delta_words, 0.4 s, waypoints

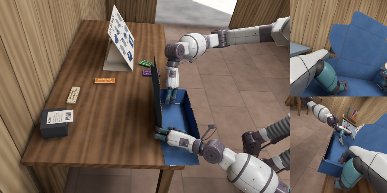R 202 862 958, 0 100 -1, -17 -1 -99, 50, tips 22 27 153, 30 92 155, 6 102 154. L 154 872 722, -41 53 75, 91 33 26, 56, tips 34 -23 152, 30 -100 154, 6 -98 154. Base. Camera 1673, 5 67 74, 100 -7 0

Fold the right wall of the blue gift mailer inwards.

R left 3 down 1 away 4 tipnear 1 close 9t500505500i499494499m500497500 L left 1 down 8 tipnear 1 open 6t487506501i500501500m500500500 B500500500
